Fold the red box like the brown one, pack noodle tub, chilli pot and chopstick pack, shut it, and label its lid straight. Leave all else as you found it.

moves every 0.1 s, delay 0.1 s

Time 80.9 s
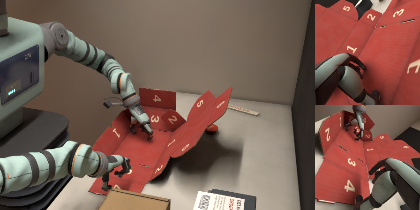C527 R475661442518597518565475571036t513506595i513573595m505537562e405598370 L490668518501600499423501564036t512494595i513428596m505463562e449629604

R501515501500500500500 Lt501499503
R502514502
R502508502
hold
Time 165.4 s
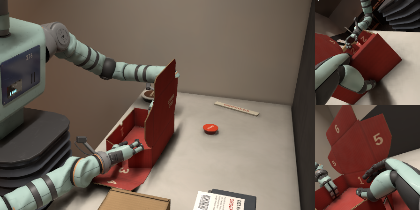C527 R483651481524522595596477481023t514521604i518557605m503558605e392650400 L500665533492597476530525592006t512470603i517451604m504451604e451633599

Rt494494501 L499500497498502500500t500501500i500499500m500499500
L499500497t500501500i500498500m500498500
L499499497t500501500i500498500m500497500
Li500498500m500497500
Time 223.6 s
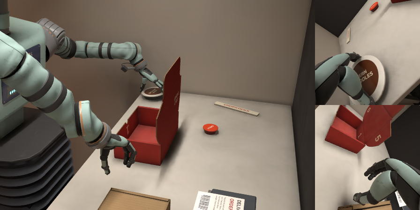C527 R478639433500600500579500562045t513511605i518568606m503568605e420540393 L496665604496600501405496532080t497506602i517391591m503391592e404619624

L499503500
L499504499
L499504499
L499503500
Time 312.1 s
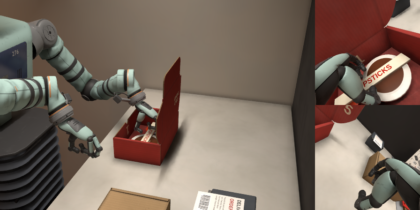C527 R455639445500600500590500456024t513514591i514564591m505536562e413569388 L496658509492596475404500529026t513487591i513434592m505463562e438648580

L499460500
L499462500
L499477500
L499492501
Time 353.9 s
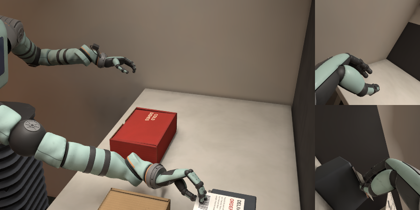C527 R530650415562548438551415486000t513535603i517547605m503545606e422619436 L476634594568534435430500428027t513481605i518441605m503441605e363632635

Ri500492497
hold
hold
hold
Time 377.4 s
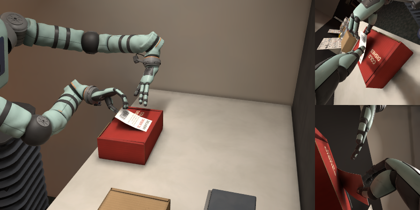C527 R474640513559548436564424502016t513524604i517553605m504553606e414633468 L497643537518598496528499596025t547413563i522379581m504371586e437606598

R497508500 L494507474500503499500
R497507500 L495507481499503499500
R498503500 L497508489500503500500
R499500499 L498509495500502500500
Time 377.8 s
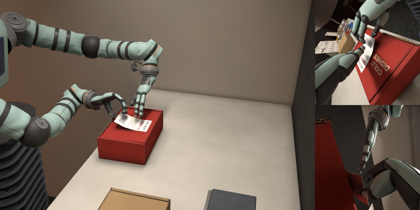C527 R473643514559549436564424502016t512524604i517553605m504553606e413634469 L495646529518598495532499595025t547413563i522379581m504371586e438609592

L498510498
L499511499
L499512500
L498512499
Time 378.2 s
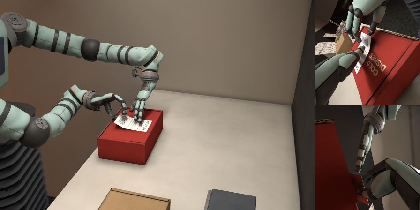C527 R473643513559549436565424502016t512524604i517553605m504553606e413634469 L495653528518598494533500594025t547413563i522379581m503371585e437612591

L498507499i501501501
Rt500501500
hold
Li502503503m502503504
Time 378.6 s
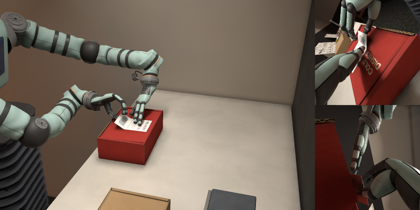C527 R473643513559548436564424502016t513524605i517553605m504553606e413634469 L495654528517598492533502594027t547413563i521378579m502369583e436613591

Li502503504m502504504
L499502500m502504505
Lm502505505
Li502504505m502504505
Li502504504m502505506
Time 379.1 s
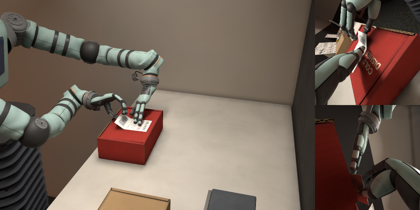C527 R473643513559549436564424502016t513525605i517553605m504553606e413634469 L495654528517598492533502594026t547413563i522378580m503369583e436613591

Li502505505
R499499499500500502500 Lm503505506
R500499499501500505500 Li502505505m503506507
R500499499502500508500
R500500499503500509500 L499503500i502505505
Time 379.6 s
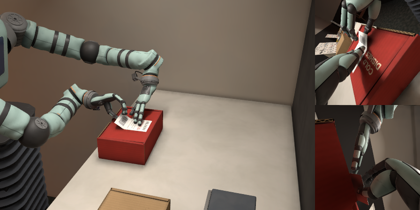C527 R473644513556554437570428501016t513525605i517553605m504553606e413634469 L495654528517598492533502594025t547413563i522379580m503370584e436613591

R500500500502500508500t500499500 Li502505505
R499500500502500507500 Li502505506
R498499500502500505500e503498500 Lm503506507
R496498500501500504500 Li502505506
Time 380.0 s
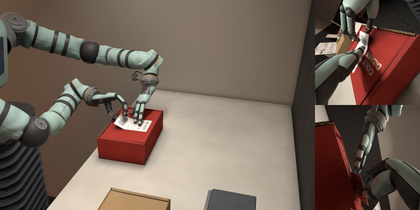C527 R473644514549561439577436498016t513524605i517553605m504553606e414634469 L495654528517598491533503595025t547413563i522379581m504370585e436613591

R495498500t500501500 Lm502506506
R494498500 Lm502505506
R493498500 Lm502505505
R492498501t500501500 Lm502505506
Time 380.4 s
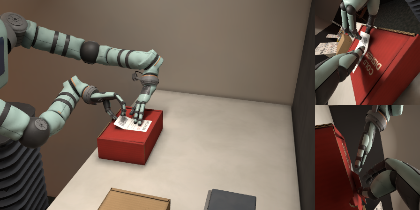C527 R471644514548563439578438498016t513525605i517553605m504553606e413635469 L495654528517598491533503595025t547413563i523379581m504370585e437613591

R494499501e500499501 Lm502507507
R497499500
Lm502506505
hold
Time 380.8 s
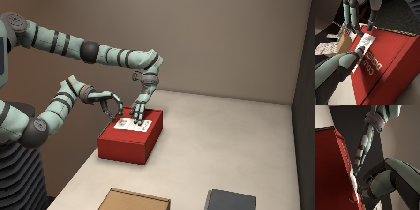C527 R469644515548562439578438498015t513525605i517553605m504553606e412635469 L495654528517598491533503594025t547413563i523379581m504371585e436613591

Lm502507506
R495492500t500495500i500505500m500506500
R486479502500500499500t500489500i500511500m500511500e500499503 Lm502506506
R480474503501499498500t500484500i500515500m500515500e499500502 Lm502505505
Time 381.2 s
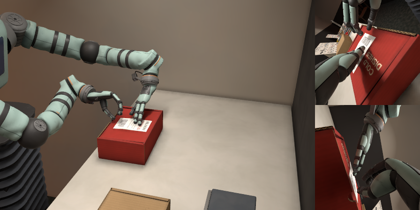C527 R466640515549562439578437498025t513521605i517558605m504558606e412635470 L495654528517598491533503594025t547413563i523379581m504371585e436613591

R478477502502497497500t500486500i500514500m500514500
R480483495506493496500 L499501501
R484490484511489495500e500509467 L499497501m502504505
R488494474515486495500e502506451 L499493500m502504505
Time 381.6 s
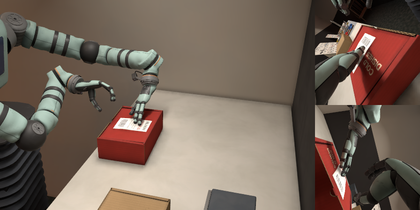C527 R459633515557564448575434500051t513508605i518571605m504571606e410639463 L495653528517598492533502595024t547413563i523380582m504372585e437613591

R491495466515485496500e502500439 L499489500m502505506
R493495462515485496500e502490431 L497488501i501503503
R496496461516484496500 L492489501i499498498m499499499
R499497461514485496500 L485491503501498500500i498496496m498496495
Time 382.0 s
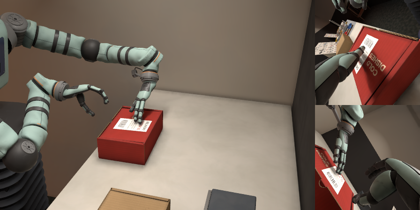C527 R455632501570568479570429501052t513507605i518572605m504572606e411634433 L494650528518598494533500594020t547413563i524384586m506376591e437611594

R502497463511488497500 L478494505501496500500i498496496m498495495
R505496466508491499500e493457444 L475497506500496500500e489502524
R506495468504494501500e491458454 L477500506
R507496468500496502500e487461461 L483503505
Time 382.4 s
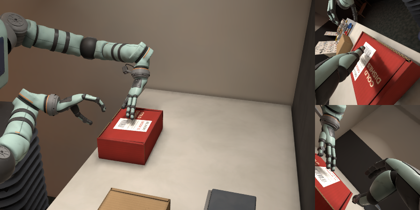C527 R457630484574568503568426503052t513507605i518572605m504572606e407616407 L484648531519598496528499596025t546413563i522379582m504371586e432611604

R508496466499497502500e484462465 L489506503i500500499
R509496465500497502500e480461468 L494508500
R510496465500497501500e478462472 L498509500
R511496464500497501500 L499507500
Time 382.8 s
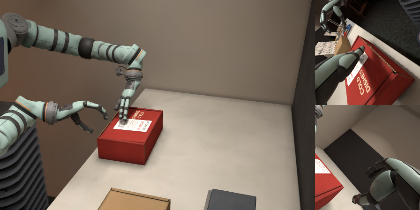C527 R461629470572569506569428506052t513507605i518572605m504572606e398599393 L481651531518598496528499596024t547413562i522380581m504371586e430614605

R513497464500496502500 L499506500
R510497472 L499505501
R504497488 L499505501i500500501
L499504500i501500500
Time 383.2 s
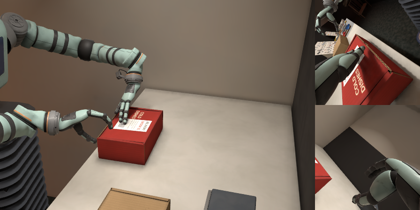C527 R465628457570571509570429509052t513507605i517572605m504572606e389589386 L481654532518598495528500596026t547413562i522379580m503369584e430615605

R500499501 Li501501502
Li501502502
R499499500500499500500 Li501502503m501503504
Li501501502
